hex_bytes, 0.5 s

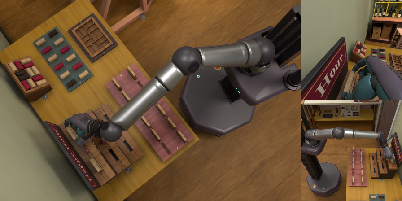R -314 1191 107, -48 80 -36, -61 0 79, 35, tips 15 12 124, 15 80 125, 6 45 63, -10 42 56, -22 42 51. Base. Camera 1465, 0 98 20, 100 0 0

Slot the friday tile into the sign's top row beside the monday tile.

7A67FC87D80E7E7809CAC800800800800800800800800800800800800800800800800800800
